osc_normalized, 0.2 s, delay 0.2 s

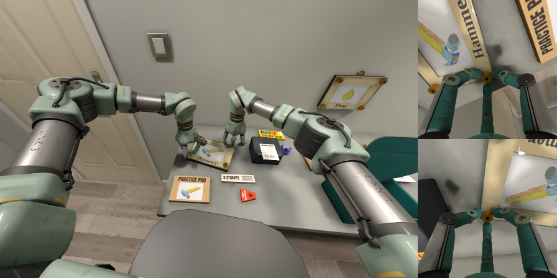R 607 -14 40, -1 0 -100, 54 84 0, 25, tips 0 -21 146, 17 10 147, -18 10 147. L 515 178 44, 0 0 -100, -100 -5 0, 26, tips 0 21 146, 18 -10 147, -19 -11 147. Base. Camera 109 16 518, 73 13 -67, 17 -98 0

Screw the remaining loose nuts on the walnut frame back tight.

[-0.001, -0.002, -0.004, 0.003, -0.001, 0.656, 0.63, 0.000, 0.000, 0.000, 0.000, 0.000, 0.000, 0.000, 0.000, 0.000, -0.002, -0.001, -0.001, -0.001, 0.002, 0.648, 0.63, 0.000, 0.000, 0.000, 0.000, 0.000, 0.000, 0.000, 0.000, 0.000, 0.000, 0.000, 0.000]
